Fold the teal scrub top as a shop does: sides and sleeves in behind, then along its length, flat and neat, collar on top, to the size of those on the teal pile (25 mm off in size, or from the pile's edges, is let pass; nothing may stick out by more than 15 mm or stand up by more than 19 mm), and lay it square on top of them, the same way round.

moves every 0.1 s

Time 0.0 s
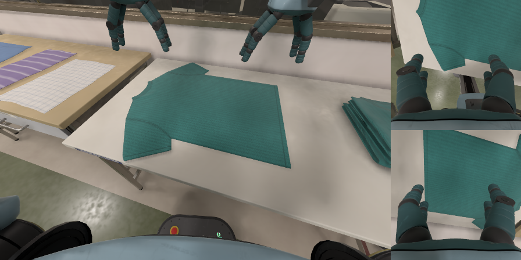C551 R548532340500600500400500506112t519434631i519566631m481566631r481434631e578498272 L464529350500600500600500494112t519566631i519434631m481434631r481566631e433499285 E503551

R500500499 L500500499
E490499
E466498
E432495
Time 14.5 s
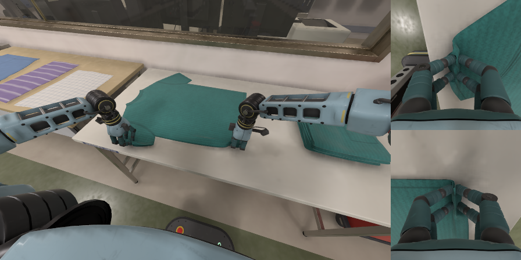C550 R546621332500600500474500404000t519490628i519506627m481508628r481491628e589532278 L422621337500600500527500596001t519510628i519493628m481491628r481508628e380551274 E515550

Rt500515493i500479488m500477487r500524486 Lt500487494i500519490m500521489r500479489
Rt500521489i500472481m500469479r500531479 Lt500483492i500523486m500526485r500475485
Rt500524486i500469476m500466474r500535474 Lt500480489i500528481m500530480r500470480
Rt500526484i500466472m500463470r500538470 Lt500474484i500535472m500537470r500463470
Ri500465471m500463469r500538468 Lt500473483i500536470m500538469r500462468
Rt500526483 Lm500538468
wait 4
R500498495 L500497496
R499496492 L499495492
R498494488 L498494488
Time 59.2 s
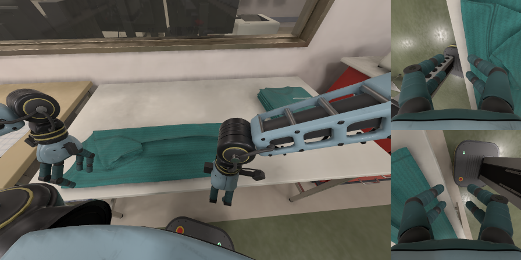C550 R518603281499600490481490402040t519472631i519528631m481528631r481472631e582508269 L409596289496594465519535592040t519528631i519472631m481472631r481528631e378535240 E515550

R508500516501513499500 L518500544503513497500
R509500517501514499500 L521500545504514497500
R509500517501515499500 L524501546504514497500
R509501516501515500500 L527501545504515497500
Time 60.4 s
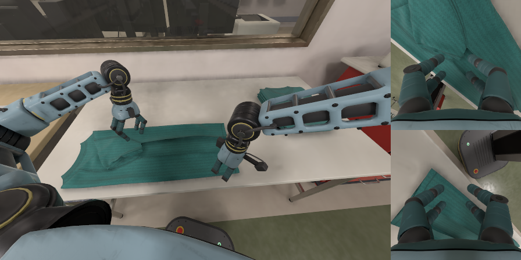C550 R526605296498600494435494425040t519472631i519528631m481528631r481472631e583507267 L439599333492597479565521573040t519528631i519472631m481472631r481528631e389556291 E515550

R508503511501518499500 L555505533505518497500
R508503510501518499500 L557506531505518496500e540503538
R507503510502517499500 L559506528505517496500e543497536
R507503509502517499500 L561506526505517496500
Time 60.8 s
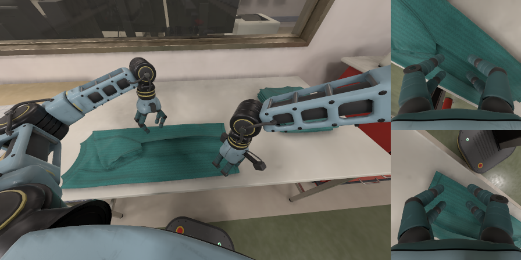C550 R528606300498600496422495437040t519472631i519528631m481528631r481472631e582507267 L454601342492598483577516561040t519528631i519472631m481472631r481528631e402559304 E515550

R507504507502517499500 L563506524505517496500
R506504506501516499500 L564508521505517496500
R506505506501516499500 L565508519505516496500
R505504505501515499500 L566508516505515497500
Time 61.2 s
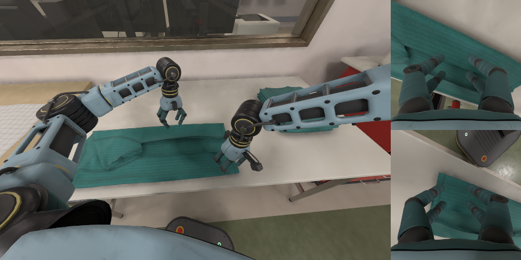C550 R530607303498600497411497455040t519472631i519528631m481528631r481472631e580506267 L477604351494599489589510544040t519528631i519472631m481472631r481528631e418559313 E515550

R505504504501515499500 L566508514505515497500
R504504503501515499500 L565508511505514497500
R504504502501514500500 L564508510505514496500
R504504501501513500500 L562508507504513496500
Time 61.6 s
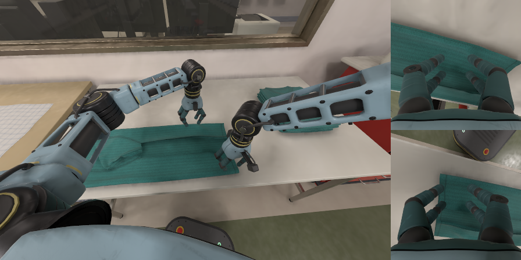C550 R532609304499600499405499470040t519472631i519528631m481528631r481472631e578505267 L498607355496600494595506530040t519528631i519472631m481472631r481528631e436560317 E515550

R504504501501512500500 L560508506504513497500
R503504500501512499500 L557507504504512497500
R502504500501511499500 L554507503504511497500
R502504499501510499500 L550506503504510497500
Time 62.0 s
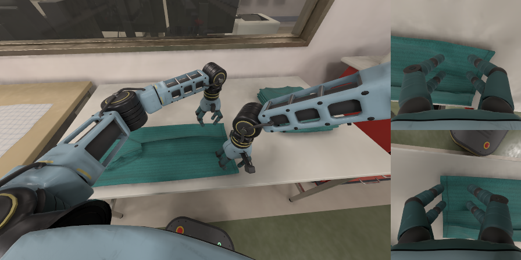C550 R533610305499600500402499482040t519472631i519528631m481528631r481472631e577505267 L514609357498600497598503518040t519528631i519472631m481472631r481528631e453559317 E515550

R502503499501508499500 L544505502503508498500
R501502499500506500500 L530503501503506498500
R500501499500503500500 L516502500502503499500
hold
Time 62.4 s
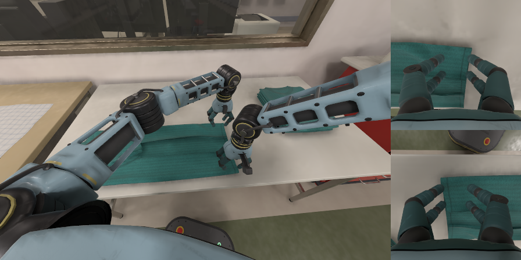C550 R533611305500600500400500491040t519472631i519528631m481528631r481472631e575504268 L528611358500600500600500509040t519528631i519472631m481472631r481528631e465558315 E515550

hold
L499499500
hold
R500499500
R500504500 L500505498
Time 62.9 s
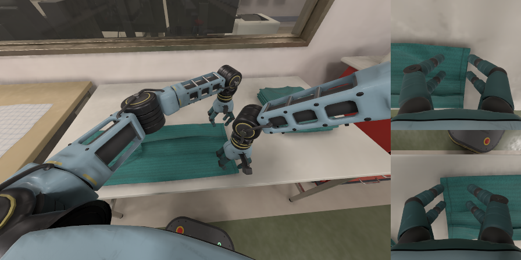C550 R533611305500600500400500491040t519472631i519528631m481528631r481472631e575504268 L529611358500600500600500509040t519528631i519472631m481472631r481528631e465558315 E515550

R501513502 L500514496
R501521502 L501522495
R501524502 L501524496
R500521500 L500521497
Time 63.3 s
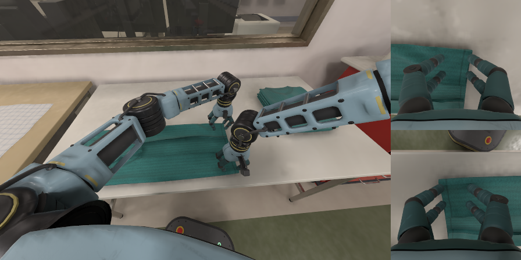C550 R534618306500600500400500491040t519472631i519528631m481528631r481472631e574507270 L529618357500600500600500509040t519528631i519472631m481472631r481528631e465561314 E515550

R500516499 L500516498
R500511499 L499511498
R500507499
L499504499
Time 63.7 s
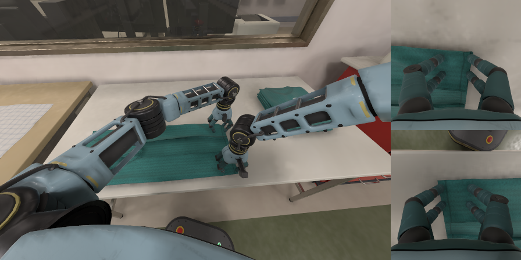C550 R534621306500600500400500491040t519472631i519528631m481528631r481472631e573509273 L529621357500600500600500509040t519528631i519472631m481472631r481528631e466563314 E515550

hold
L500503499
hold
Lr500499500
Li500499500
Ri500499500m500499500r500501500 Li500501500
R500502499t500506499i500490498m500490498r500510498 L500502499t500494499i500510498m500509498r500491498
Rt500513497i500479494m500479494r500521494 Lt500486496i500521494m500520494r500480494
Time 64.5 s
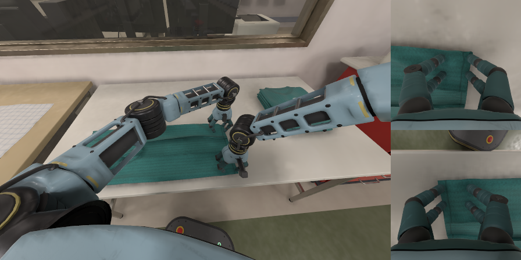C550 R534621306500600500400500491033t519475630i519524630m481524630r481476630e573509273 L529621357500600500600500509033t519525631i519476630m481475630r481525630e466563314 E515550

Rt500523492i500466486m500467486r500533486 Lt500477492i500533486m500534486r500467486
R500501499t500525490i500465482m500465482r500535482 Lt500474489i500536480m500536481r500464481
Rt500517494i500478489m500477489r500523489 L499499499t500483494i500523488m500523489r500477489
Rt500507499i500491497m500488496r500512496 Lt500492499i500511497m500513496r500487496
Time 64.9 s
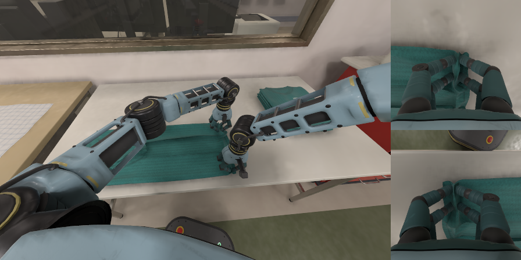C550 R534621306500600500400500491001t519489627i519506625m481509626r481491626e572509272 L529621357500600500600500509002t519511627i519493625m481491626r481509626e466563314 E515550

Rt500503501i500496500m500494499r500507499 Lt500496500i500505500m500507499r500493499
Rt500501501i500499501m500497500r500504500 Lt500498501i500502501m500504500r500497500
Rt500500501i500500501m500498500r500503500 Lt500499500i500501500m500502500r500498500
Rt500497501i500504502m500503501r500498501 Lt500503502i500496502m500497502r500502502
Rt500493502i500510504m500508503r500492503 Lt500506502i500491503m500492503r500508503
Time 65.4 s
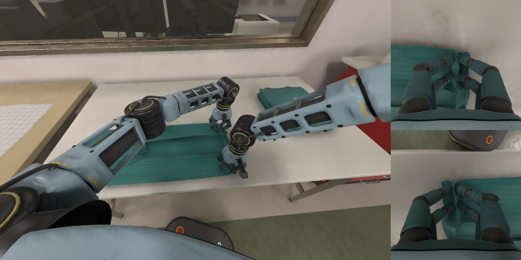C550 R534621306500600500400500491006t519487629i519509628m481511628r481489628e572509273 L529621357500600500600500509008t519514629i519490628m481490628r481511628e466563314 E515550

Rt500492502i500512504m500510503r500490503 Lt500507502i500489503m500490503r500509503
Rt500493502i500511503m500510503r500490503 L500501499t500507501i500490502m500490502r500510502
Rt500495502i500509502m500508502r500492502 Lt500506501i500491502m500491502r500508502
Rt500499501i500505501m500504501r500496501 Lt500502501i500496501m500495501r500504501
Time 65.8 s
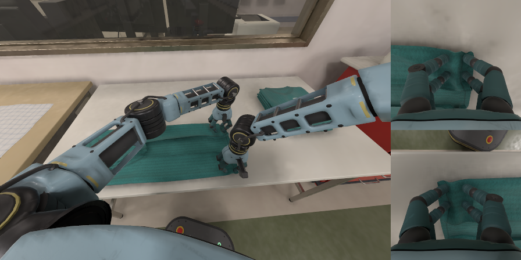C550 R534621306500600500400500491024t519480631i519520631m481520631r481481631e573509273 L529621357500600500600500509024t519520631i519480631m481481631r481520631e466563314 E515550

Rt500502499i500496499m500496499r500504499 Lt500497499i500505499m500505499r500495499
Rt500508497i500487496m500488496r500512496 Lt500489496i500517494m500517494r500482494
Rt500511495i500481493m500482493r500518493 Lt500482493i500527488m500526488r500473488
Rt500516493i500475488m500475488r500524488 Lt500478489i500533480m500533480r500467480
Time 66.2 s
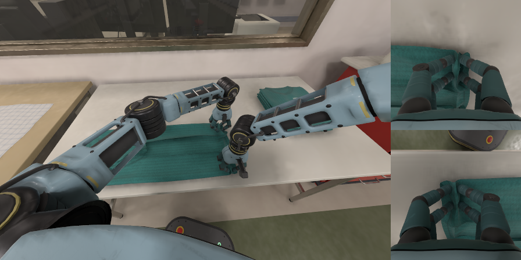C550 R534621306500600500400500491004t519488628i519508627m481510628r481490628e572509272 L529621357500600500600500509002t519511628i519492627m481491627r481510628e466563314 E515550

Rt500515494i500477488m500476488r500524488 Lt500484493i500524487m500525486r500474485
Rt500516493i500476486m500474485r500527484 Li500523487
hold
Rt500523487i500468476m500465474r500536474 Lt500476486i500533475m500535473r500464473
Rr500536473
Rt500525485i500466472m500463471r500538470 Lt500474484i500535472m500537470r500462470
Rt500526484i500465471m500462469r500539468 Li500535471r500462469
Lm500538469
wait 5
R497494499 L497494499
R495488499 L495488499
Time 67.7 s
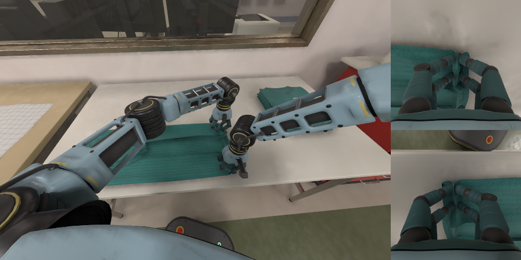C550 R534621306500600500400500491000t519490628i519506627m481509628r481491628e572509272 L529621357500600500600500509001t519510628i519493627m481492628r481509628e465563314 E515550

R492481499 L491481498i500536471
R490477498 L489476498
R488474498 L488473498
R487472498 L487471498
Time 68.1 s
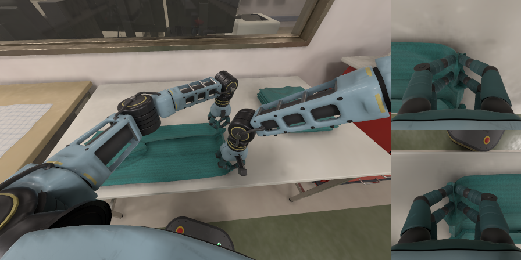C550 R531614305500600500400500491000t518490628i519506627m481509628r481491628e573506270 L526614357500600500600500509001t519510628i519493627m481492628r481509628e461560316 E515550

R485470498 L485470497
R484469498 L484469497
R483469497 L482469497
R482469497 L481469497
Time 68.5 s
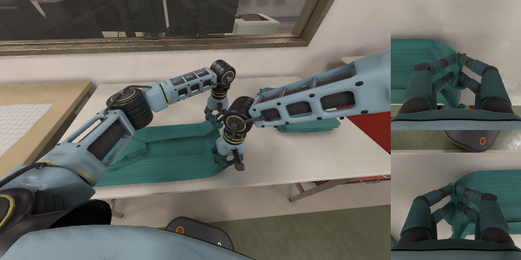C550 R526605305500600500400500491000t518490628i519506627m481509628r481491628e572502266 L521605356500600500600500509001t519510628i519493627m481492628r481509628e455557317 E515550

R481470497 L481469498
R481470497 L480470498
R480472497 L480471498
R480473497 L480473497
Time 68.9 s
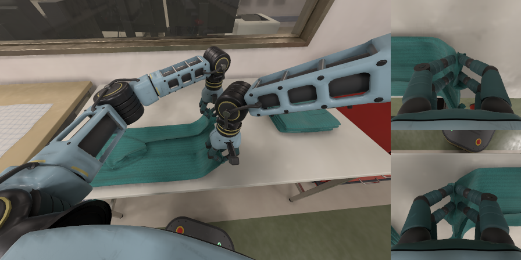C550 R520595305500600500400500491000t518490628i519506627m481509628r481491628e571499264 L515595356500600500600500509001t519510628i519493627m481492628r481509628e449553318 E515550

R481475497 L481474497
R481476498 L481476497
R482479498e495498498 L482478497e485486500
R483481498e492498498 L483481497e485486500
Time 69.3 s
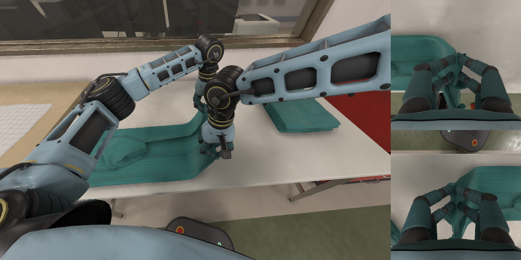C550 R514587304500600500400500491000t518490628i519506627m481509628r481491628e568498263 L509587355500600500600500509001t519510628i519493627m481492628r481509628e444550319 E515550

R485484497 L484483498e486486499
R487486497 L487486497e489489499
R491491498 L491491498e493491499
Le496496499
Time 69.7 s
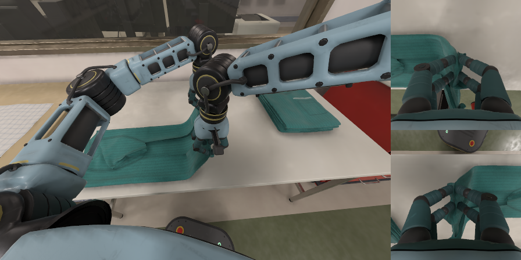C550 R509582304500600500400500491000t518490628i519506627m481509628r481491628e566496262 L505582355500600500600500509001t519510628i519493627m481492628r481509628e440546318 E515550

hold
hold
hold
hold
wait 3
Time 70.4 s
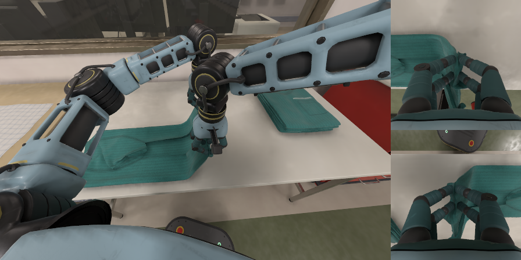C550 R509582304500600500400500491000t518490628i519506627m481509628r481491628e565497262 L504582355500600500600500509001t519510628i519493627m481492628r481509628e439545318 E515550

B500502500
B497509500
B493519500
B489530500
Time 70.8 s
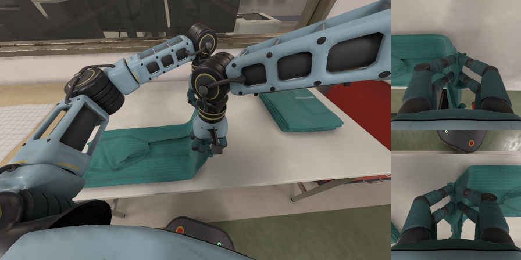C550 R508582303500600500400500491000t518490628i519506627m481509628r481491628e566496262 L504582354500600500600500509001t519510628i519493627m481492628r481509628e439545318 E515550

B486539500
B482547500
B480553500
B478558500
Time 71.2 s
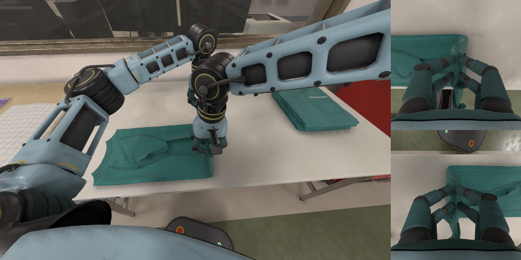C550 R509582304500600500400500491000t518490628i519506627m481509628r481491628e568497262 L504582355500600500600500509001t519510628i519493627m481492628r481509628e442545319 E515550

L499499499 B477562499
B476565499
B476565500
B476564500
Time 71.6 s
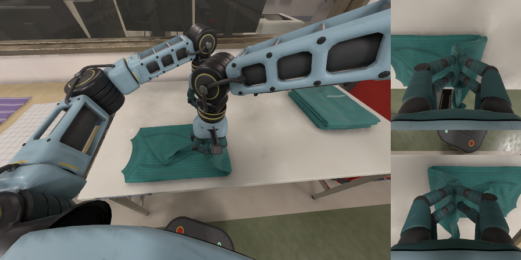C550 R509582304500600500400500491000t518490628i519506627m481509628r481491628e569497262 L504582355500600500600500509001t519510628i519493627m481492628r481509628e443545319 E515550

B477560500
B479556500
B482549500
B485542500
